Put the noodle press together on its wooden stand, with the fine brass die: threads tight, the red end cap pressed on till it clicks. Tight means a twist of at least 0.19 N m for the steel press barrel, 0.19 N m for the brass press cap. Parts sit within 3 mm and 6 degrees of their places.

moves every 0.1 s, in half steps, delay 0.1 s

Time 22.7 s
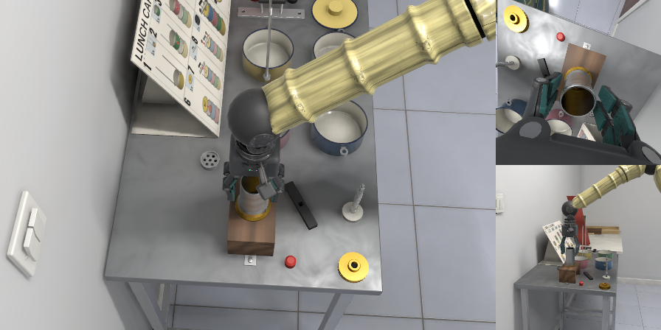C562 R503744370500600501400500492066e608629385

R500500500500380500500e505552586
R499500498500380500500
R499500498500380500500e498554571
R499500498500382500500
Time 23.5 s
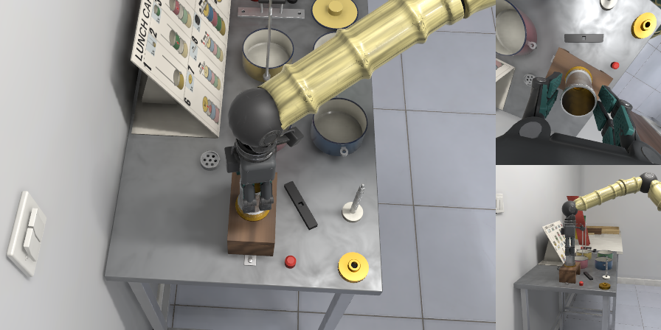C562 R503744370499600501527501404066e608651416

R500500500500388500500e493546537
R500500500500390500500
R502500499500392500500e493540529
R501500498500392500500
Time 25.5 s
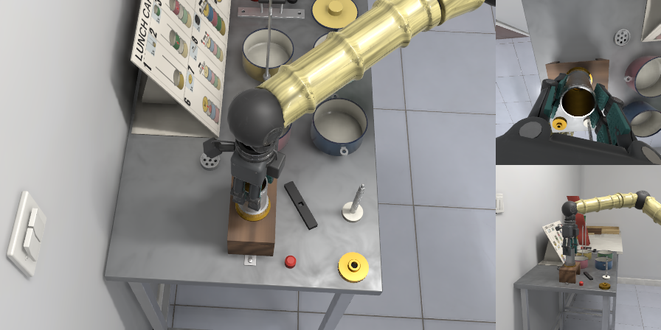C562 R503744370500600501540499592049e604675433

hold
R499500498500544500500e501494498
R499500498500586500500
R499500498500604500500e505474486
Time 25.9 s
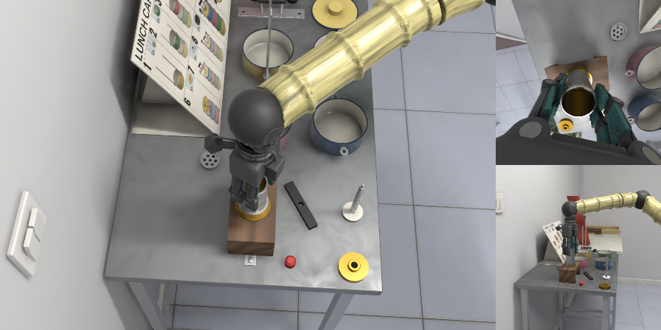C562 R503744370500600501559500581049e605675433

R499500498500606500500
R499500498500608500500e506470484
R499500498500610500500
R499500498500608500500e504466478
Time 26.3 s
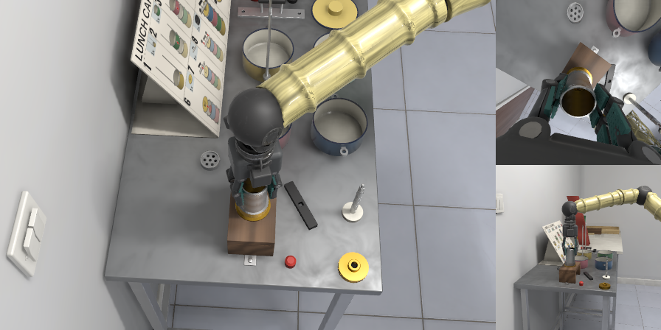C562 R503744370500600500599500514049e606669429

R499500498500608500500
R499500498502610499500e505462474
R499500498502608499500
R499498498500608500500e504460468
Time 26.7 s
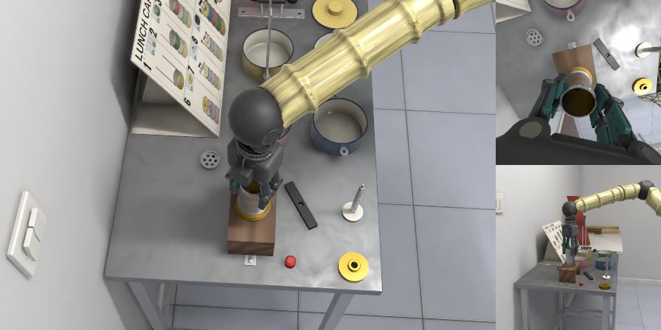C562 R503744370499600501578501438049e607661424

R499498498500610500500
R499498498500612500500e504454460
R499498498500614500500
R499498498500614500500e503452449
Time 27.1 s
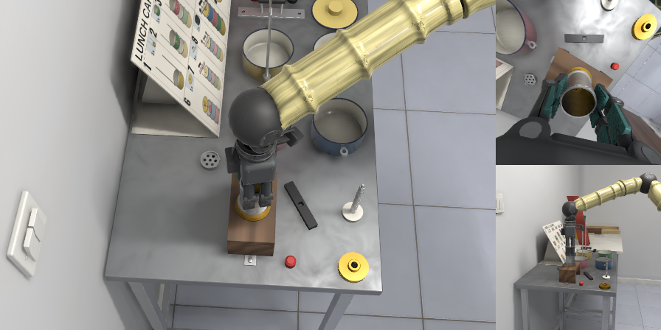C562 R503744370499600501508501400049e608651417

R499498498500616500500
R500498500500618500500e501450435
R500498500502618499500e498450432
R500498500502620499500
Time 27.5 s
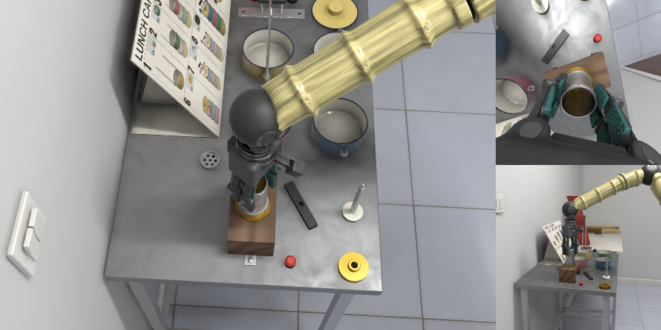C562 R503744370499600500428500430049e609641405

R500498500502620499500e495450414
R500498500502620499500
R500498500499618498500e491458405
R500498500499620498500e488462402
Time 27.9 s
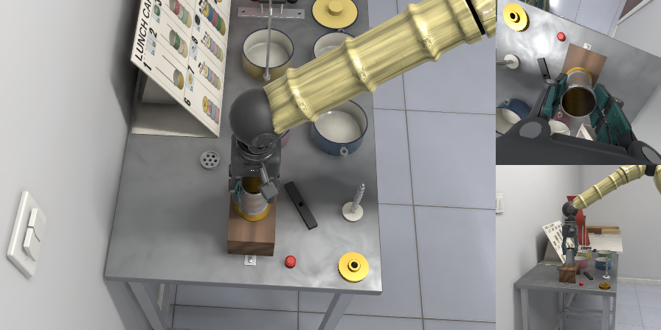C562 R503744370499600500401499512049e608631388

R500498500501620498500e485468398
R500496500501620498500
R500496500502602499500e485482407
R500496500502576499517e483488407
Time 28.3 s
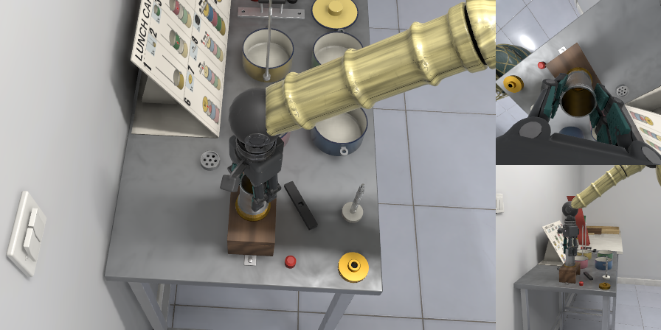C562 R503744369499600500446500584049e606623366

R500496500502544499500e485492421
R498496501502518499500
R500500500
hold
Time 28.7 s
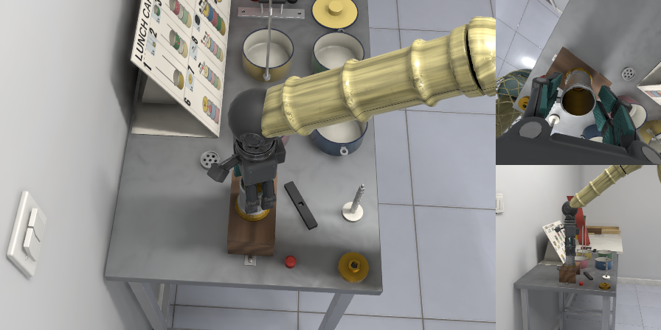C562 R503744369499600500472500596066e603622353

hold
hold
hold
hold
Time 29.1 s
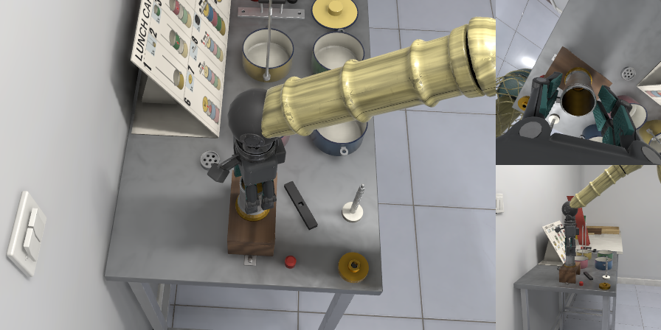C562 R503744369499600501472499596066e603622352

hold
R500500500500450500500
R500500500502400499500e515510585
R501500504500382500500
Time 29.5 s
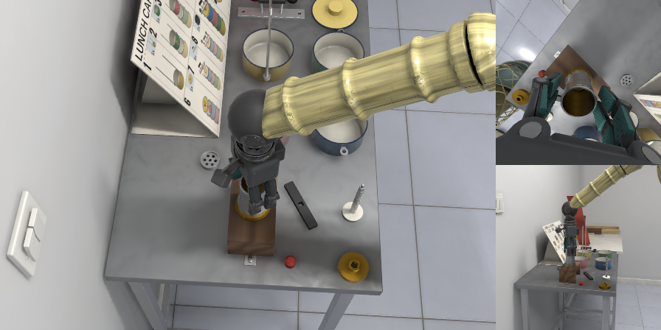C562 R503744369500600501449499586066e604622356

R500500500500380500500
R499500496500380500500e513528602
R499500498500382500500
R501500502500382500500e510540599
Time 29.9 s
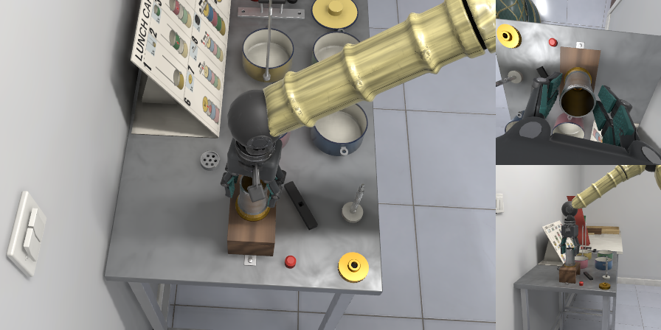C562 R503744369499600501401499514066e607626377

R502500499500380500500
R501500498500380500500e503548588
R499500498500382500500
R500500500500382500500e500554575
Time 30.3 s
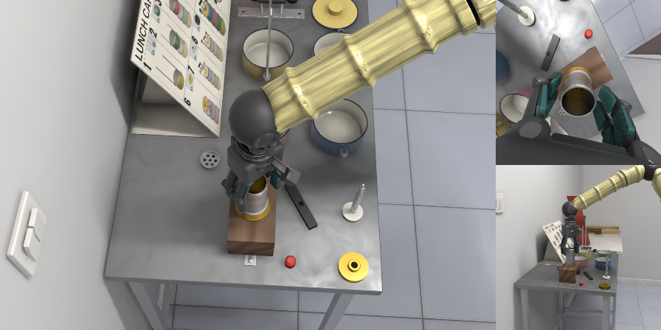C562 R503744370499600501427500431066e608635397

R501502498500382500500
R501500498500382500500e496556563
R499500498500386500500
R499500498500388500500e495550549
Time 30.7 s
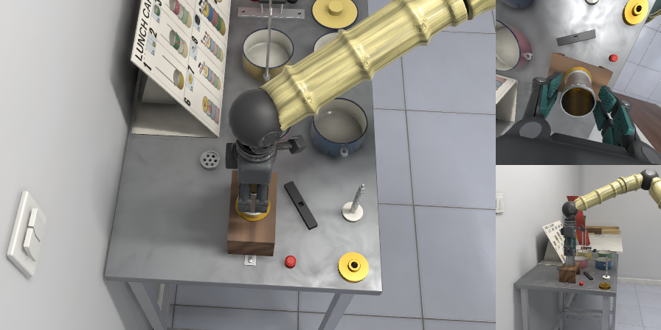C562 R503744370499600501506501400066e608647412

R499500498500386500500
R502500499500388500500e494546539
R502500499500390500500
R499502498500392500500e494544531
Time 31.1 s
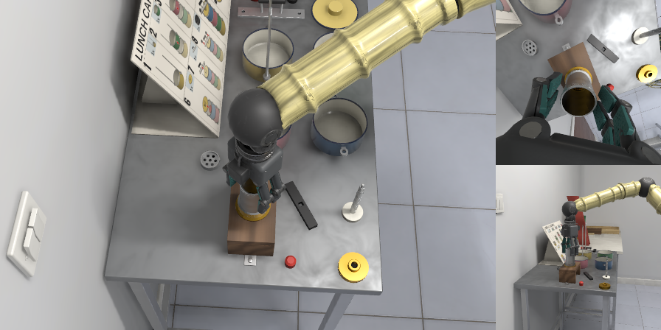C562 R503744370499600500579501438066e607657421

R499500498500392500500
R499500498500390500500e494538524
R502500499500392500500
R502500499500394500500e494536522
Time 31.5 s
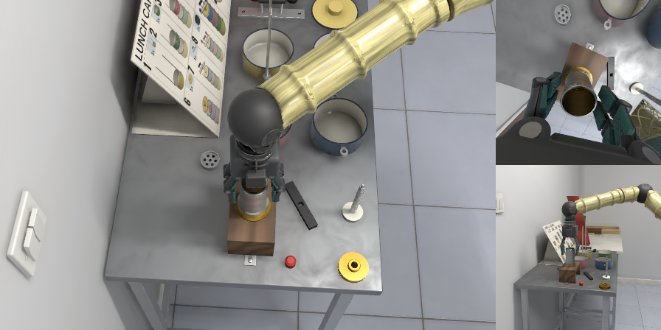C562 R503745369500600500599500515066e606665427

R499500498500402500500
R499500498500422500460
R499498498500458500460
R502498499500486500460
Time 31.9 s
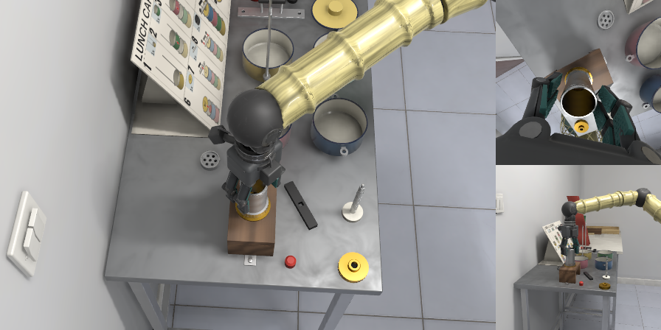C562 R503745369500600500570500571063e605671431

R500500500500498500460
R499500498500502500490
R499500498500502500490
R499500498500500500490
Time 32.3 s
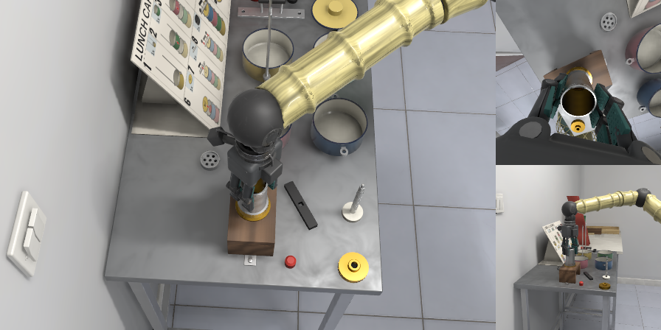C562 R503745370500600501569500573049e605672431

hold
hold
hold
hold
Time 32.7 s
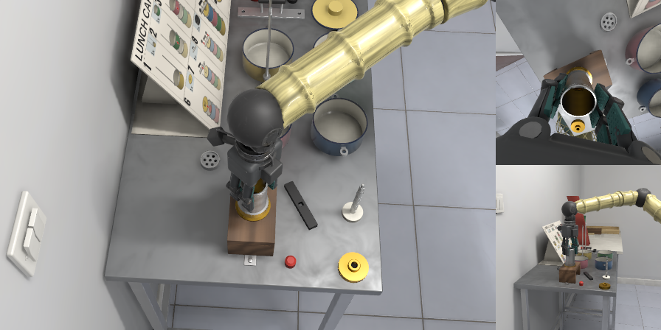C562 R503745370500600501569499573049e605672431

R499500498500546500500e503494497
R499500498500592500500
R499500498500608500500e506470484
R499500498500608500500
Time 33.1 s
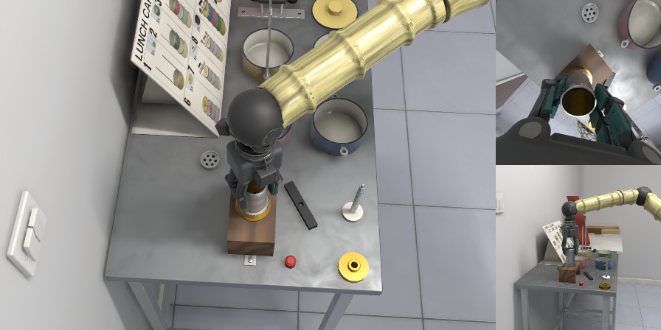C562 R503745370500600500593500537049e605670430

R499500498500608500500e506464478
R499500498502608499500e506464476
R499500498502610499500
R499500498500608500500e504460470
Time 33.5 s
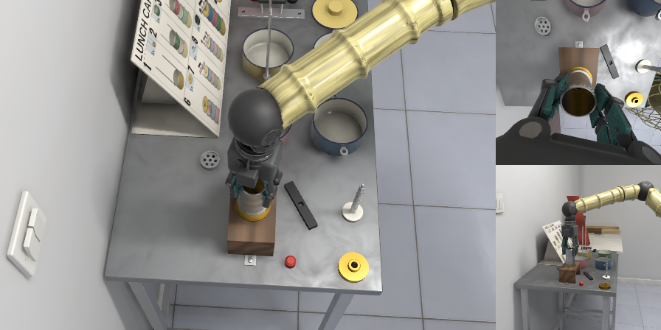C562 R503745370500600500591501459049e607662425

R499500498500610500500
R500500500500612500500e504456462
R500500500502612499500e501456458
R500500500502612499500
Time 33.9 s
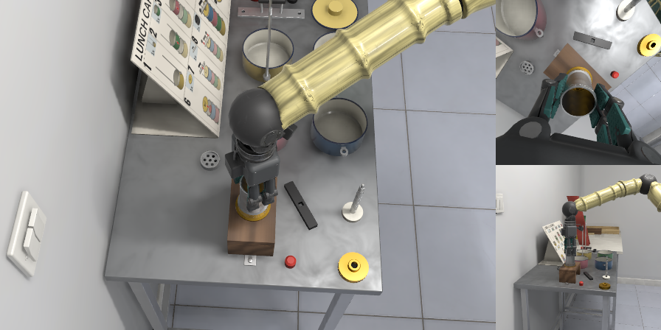C562 R503745370499600500531501405049e608653418

R499500498500616500500e502450446
R499500498500618500500
R500500500500616500500e499448434
R500500500502618499500e497450428
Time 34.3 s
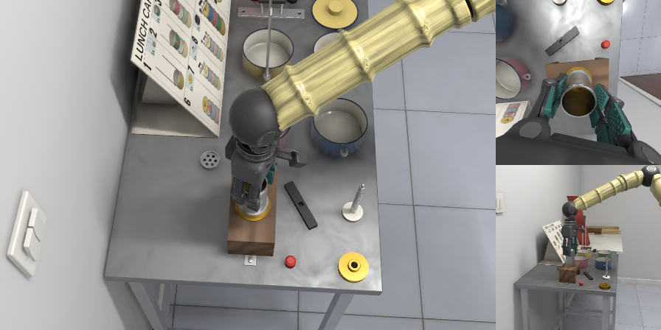C562 R503745370499600500448500415049e609642407

R500498500502620499500
R500498500501620498500e494452410
R500498500501620498500
R500498500502620499500e488458402
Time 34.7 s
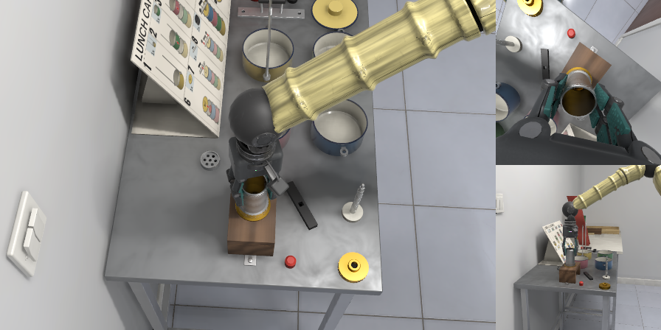C562 R503745370499600500401499487049e608632391

R500498500502620499500
R500498500501618498500e484470396
R500498500501616498500
R500498500502606499500e484484403
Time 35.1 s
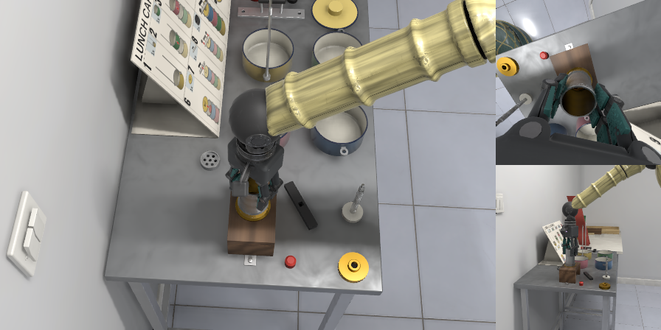C562 R503745369499600500427499568049e606624370

R500498500502590499500
R500498500502556501500
hold
R500498500500506500500
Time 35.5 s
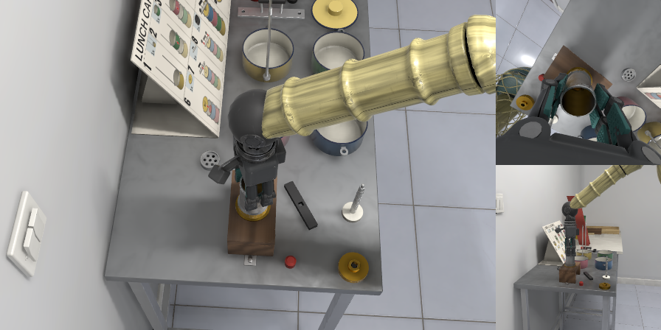C562 R503744369499600501470499595049e603622354

hold
hold
R500498500500502500517
hold
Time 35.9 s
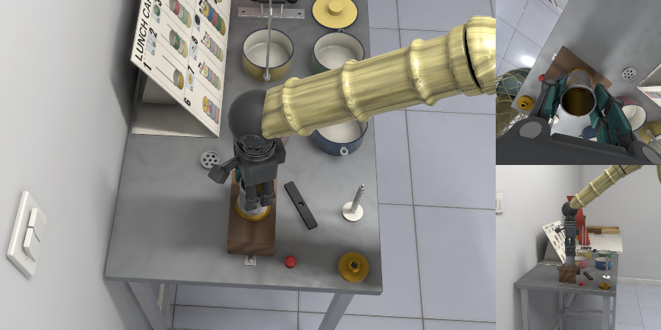C562 R503744369500600501470499596050e603622353

hold
hold
hold
hold
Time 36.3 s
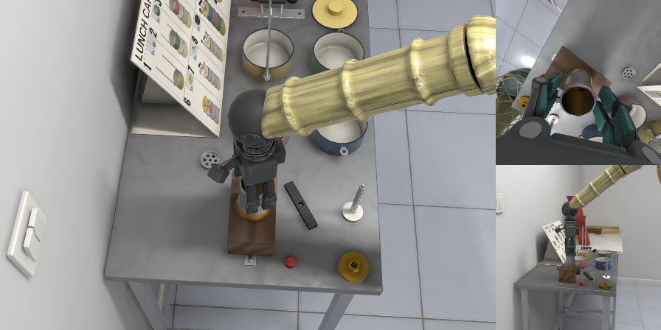C562 R503744369500600501471499596066e603622353

R500476500500498500500e509492487
R500454500500492500500e518486474
R504444499500482500500e524484487
R510452499500472500474e530486511
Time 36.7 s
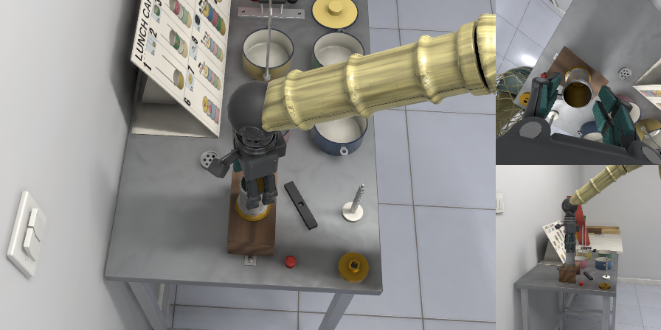C562 R503738369499600501467499594066e605620351

R535466507500460500500e549482534
R563476510500448500500e570476552
R592484512500434500500e590474571
R608492516500424500500e602480584
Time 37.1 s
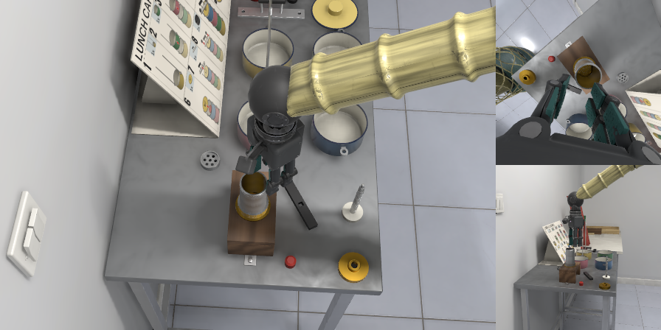C562 R512731371499600501438499579040e615616357

R612502517499418498500e608488593
R608508516501422498500e601502599
R575510509499446496500e574526621
R540506504499472498500e545550643
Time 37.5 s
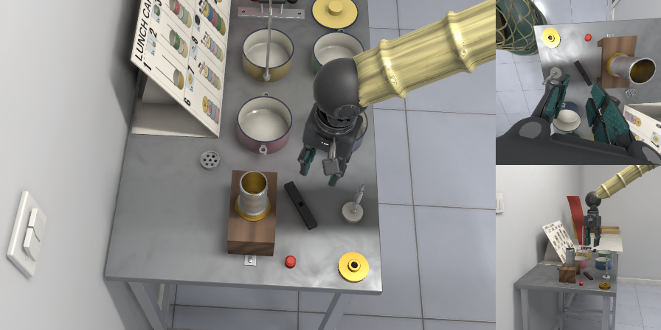C562 R535732374499600501406499533040e638614376

R518504505499486498500e526556628
R516504504499488498500e517548593
R518504499502486499500e514540569
R518502499502486499500e515538562
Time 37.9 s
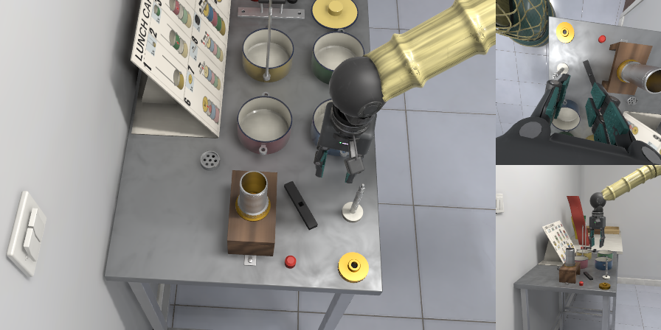C562 R540733376499600501402499521040e645624401

R517504502500488500500e515540562
R518506504498488499500e514542558
R517504502499488498500e512538553
R517502502500486500500e513536546
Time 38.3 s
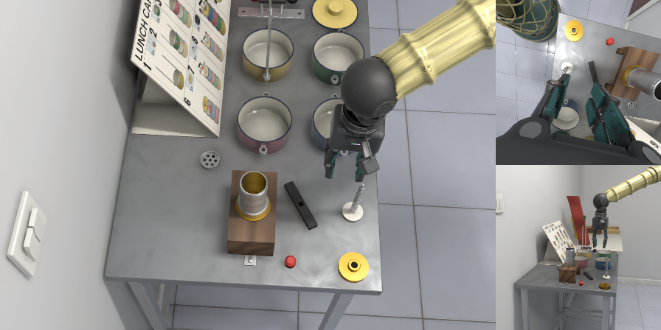C562 R544734376500600501401499512040e649632414

R517504502500486500500e513534542
R519506503500486500500e512538544
R532516504500484500500e519560563
R545526504500484500500e523580579
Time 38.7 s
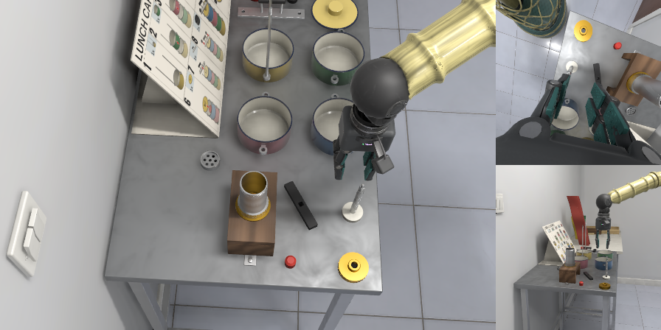C562 R548735377499600501400499501040e652640424

R535526505499488498500e513570563
R513520503e499544535
R501512498e493520514
Re497506505
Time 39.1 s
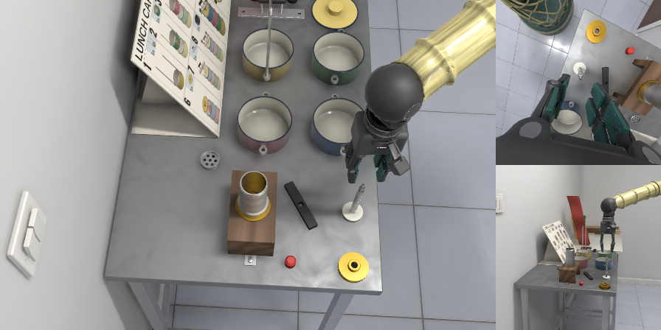C562 R554740378500600500400500494040e655654437

R501498498
hold
hold
hold
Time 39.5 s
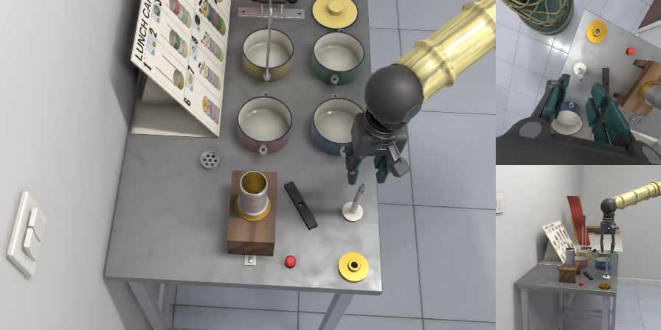C562 R554741378500600501400500494040e654655438

R500514500e492522515
R500534500e484546531
R498550501e479558537
R500552500e479560537
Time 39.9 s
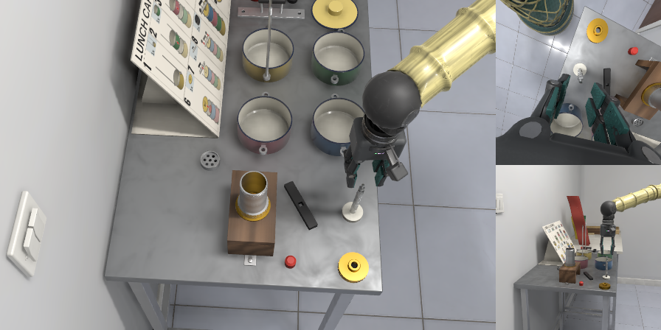C562 R554745378500600501400500494040e652659441

R501546498e482560534
R501538498e485554529
R500526500e490534517
R500516500e496514507
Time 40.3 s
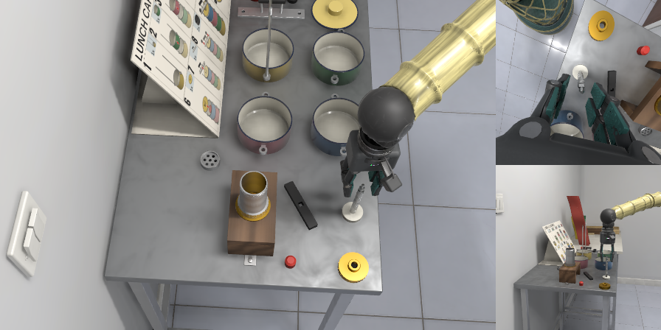C562 R554755378500600501400500494040e648672448

Re499504502
hold
hold
R499500498501500502460
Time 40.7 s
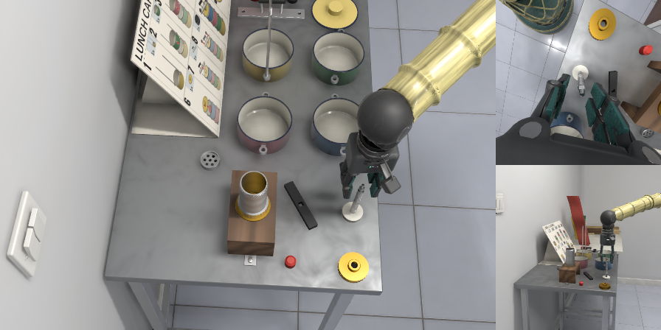C562 R554756378500600501400500494040e648673449

R499500498
hold
hold
hold
